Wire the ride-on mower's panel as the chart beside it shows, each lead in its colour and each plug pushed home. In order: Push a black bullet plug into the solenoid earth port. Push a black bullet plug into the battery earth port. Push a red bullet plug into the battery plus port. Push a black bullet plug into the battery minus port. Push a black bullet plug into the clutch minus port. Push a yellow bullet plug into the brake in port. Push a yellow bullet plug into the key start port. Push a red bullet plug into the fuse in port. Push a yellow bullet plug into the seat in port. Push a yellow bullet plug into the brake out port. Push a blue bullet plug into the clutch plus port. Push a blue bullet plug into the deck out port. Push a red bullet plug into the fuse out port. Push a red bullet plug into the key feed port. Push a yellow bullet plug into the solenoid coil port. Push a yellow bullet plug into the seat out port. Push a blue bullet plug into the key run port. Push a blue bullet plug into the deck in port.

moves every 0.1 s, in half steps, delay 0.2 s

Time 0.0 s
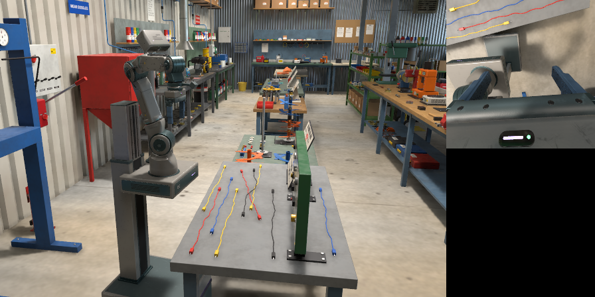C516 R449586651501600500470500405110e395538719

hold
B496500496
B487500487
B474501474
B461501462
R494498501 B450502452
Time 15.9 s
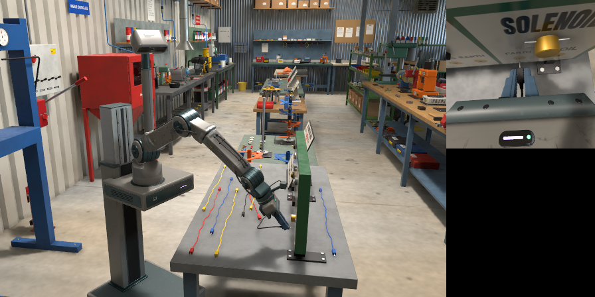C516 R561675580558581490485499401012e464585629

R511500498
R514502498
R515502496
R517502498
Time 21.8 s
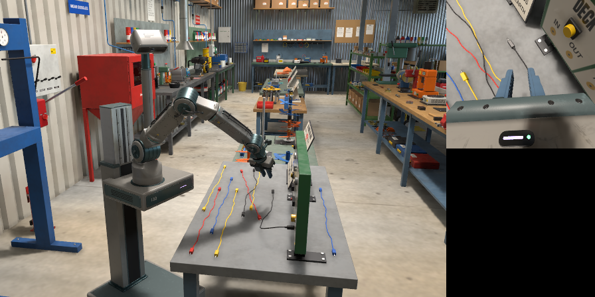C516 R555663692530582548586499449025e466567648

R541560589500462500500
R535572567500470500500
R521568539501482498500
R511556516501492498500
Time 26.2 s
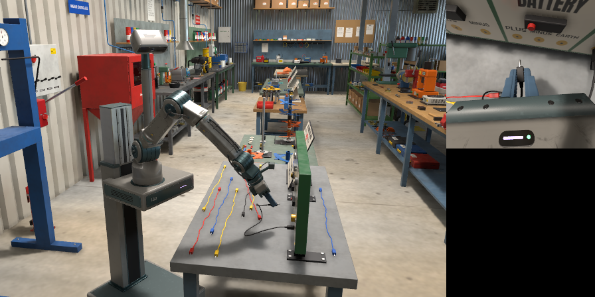C516 R553671612558582500502499400012e455568636

R527520445498522499500
R532508474500510500500
R523502493
hold
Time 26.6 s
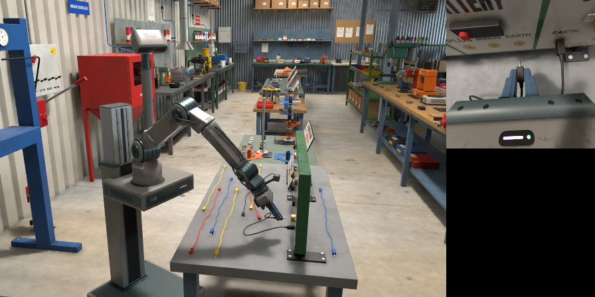C516 R559675599557581490484499401012e462574636

R500500500
hold
hold
hold
R508498499
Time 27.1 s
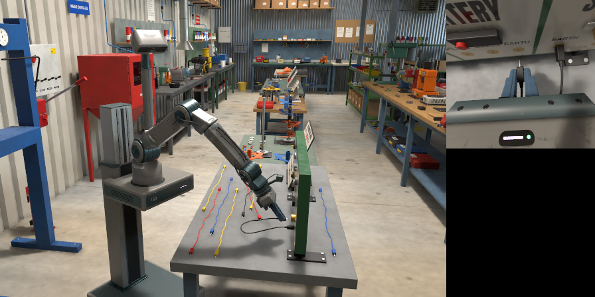C516 R559675599557581490484499401012e463575636

R518498499
R521500499
R517500498e520508513
R515498496e518508513
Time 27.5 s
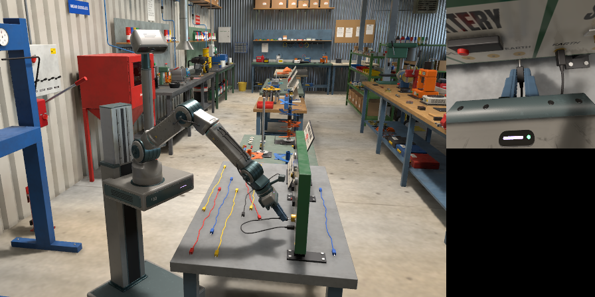C516 R563675599557582490484499401012e465576637

R518498499e515510506
R518500496e515512504
R520500497e515512504
R521500496e513512502
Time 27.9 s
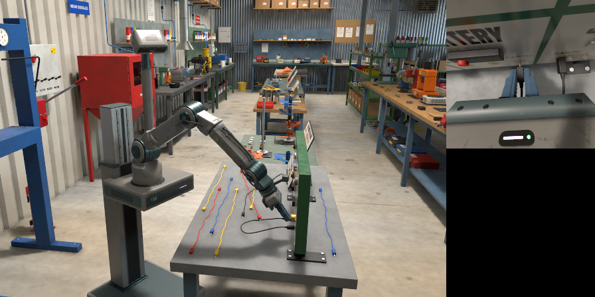C516 R566675598557582490484499401012e469578639

R521500499e510512503
R521500499e509510502
Re503506500
R504500501
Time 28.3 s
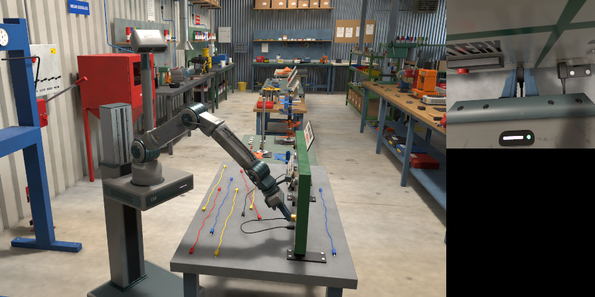C516 R567675598556582490484499401012e470580640

R496500502
R493500502
R495500504500500500500
R495500504
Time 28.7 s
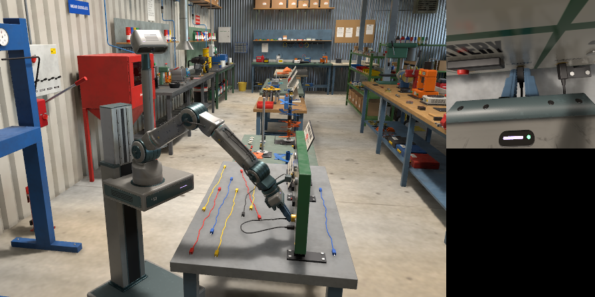C516 R567675598557581489484499401012e469579639

R493500502
R500498500500500500500
hold
hold
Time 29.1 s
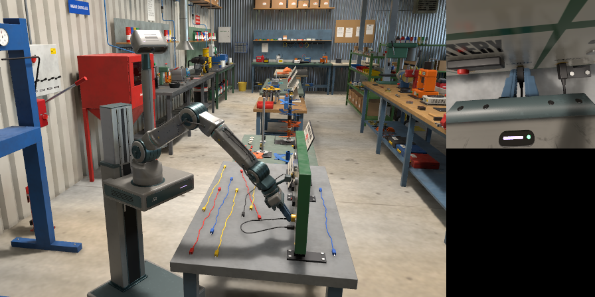C516 R567675598557581489484498401012e470579640

hold
R499500502500500500510
hold
hold
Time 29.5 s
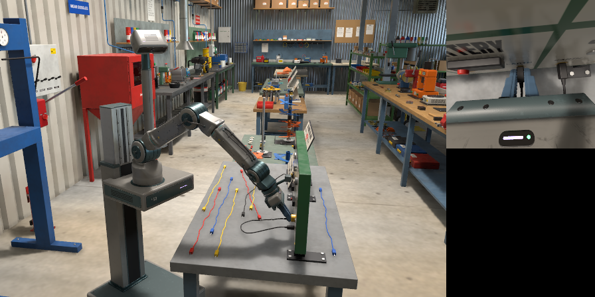C516 R567675598557581489484498401022e470579640

hold
R498498499
R480486503
R461468508502500501500
R446452522502514501500
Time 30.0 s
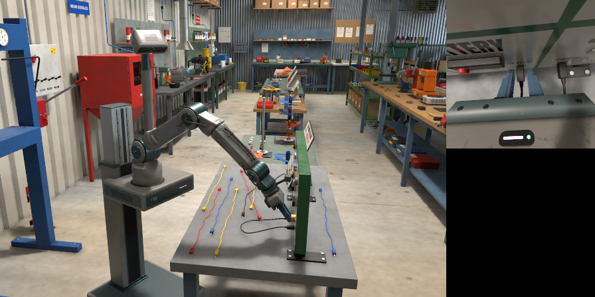C516 R564673598557581489484498401022e468577640

R444446538500530500500
R453456555500544500500
R464470561500552500500
R474484561500554500500
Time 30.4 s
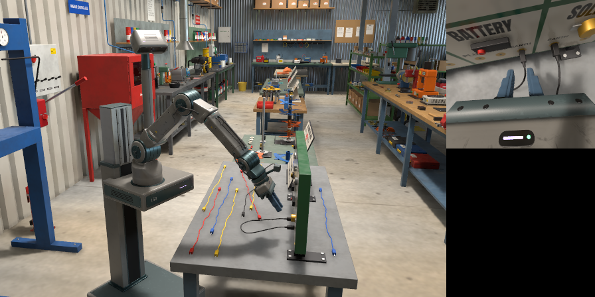C516 R555664605554581479465499406022e463563653

R478490556500552500500e539490647
R476498552499550502500e537506643
R473504552499552502500e539522647
R474510558499554502500
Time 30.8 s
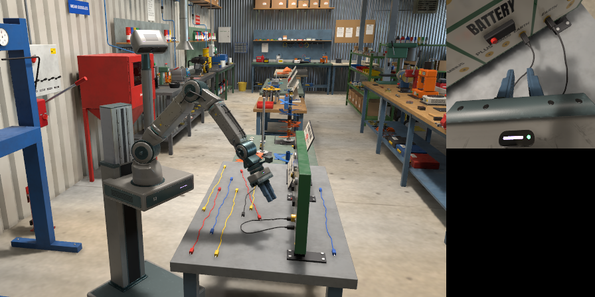C516 R548662619541581459430500429022e470559683

R474516558500556500500
R473524552498556499500
R476532547497556500500
R482542544497556500500
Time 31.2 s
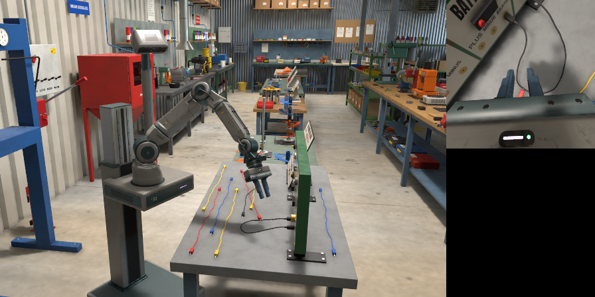C516 R543665629525582448410501457022e477569713

R487556538499554502500
R489564527500546500500
R494562515500528500500
R498546506500512500500
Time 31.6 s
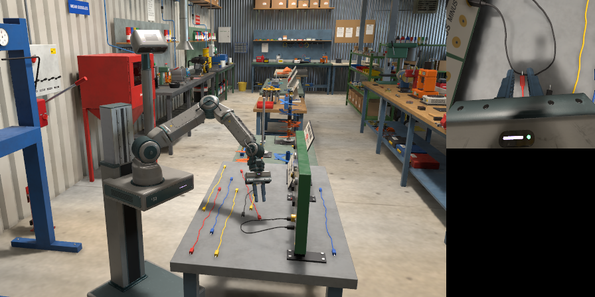C516 R540678638502581442400501497022e484590730

R499524502
R500506500
hold
hold
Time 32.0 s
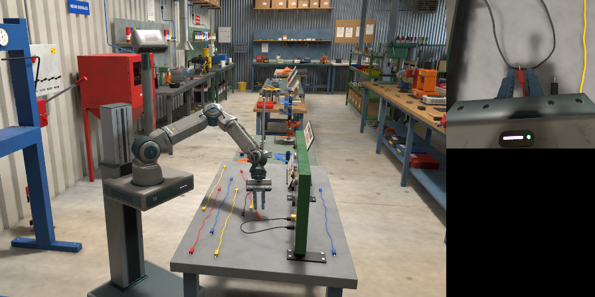C516 R540683638501581442400501500022e487595730

R500516500500492500500
R501532498500486500500
R501542498500488500500
R500542500500494500500
R500534500
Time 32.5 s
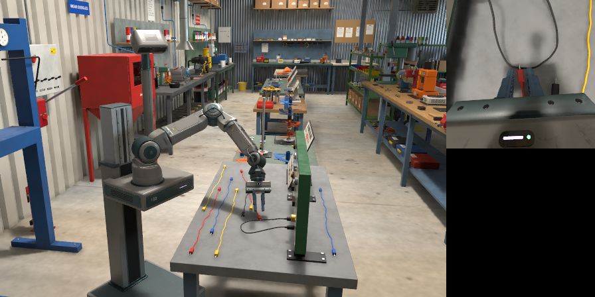C516 R540687638504581442400501494022e487596729

R500522500
R500510500
hold
R500504500500500500478
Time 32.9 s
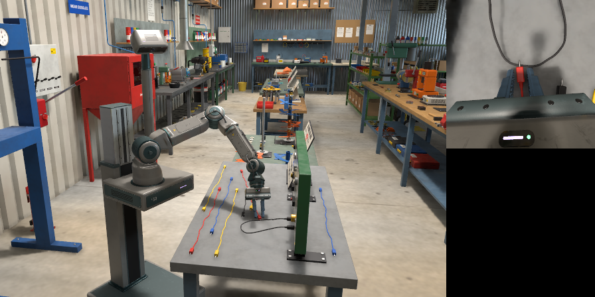C516 R540693638505581442400501492022e489599729

hold
hold
hold
hold
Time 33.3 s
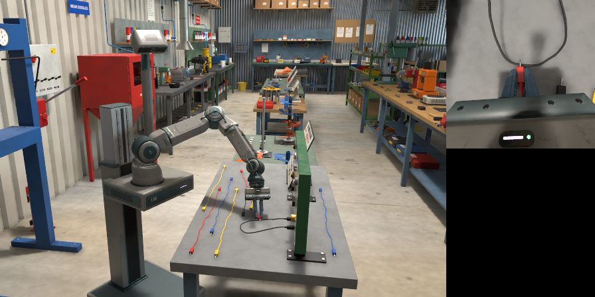C516 R540693638505581442400501492012e489599729

hold
R501480498500496500500
R504456498500490500500
R506436495501476498500
R509432492500460500500
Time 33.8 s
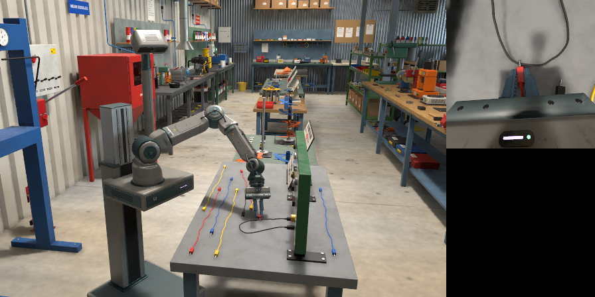C516 R540689638507581442401501489012e487595729

R512438487500452500500
R514448488500450500500
R518456486500450500500
R519460485502450501500
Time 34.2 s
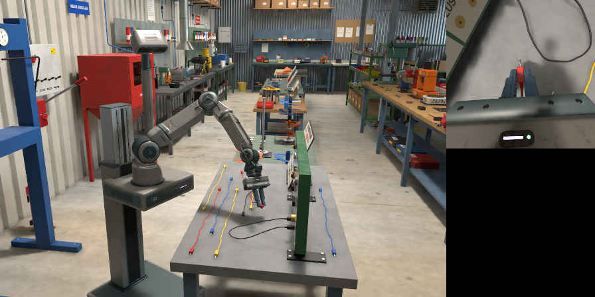C516 R543676636525581447409500457012e480575718

R521470483502450501500
R525478481500450500500
R527492481500450500500
R529500479501450498500
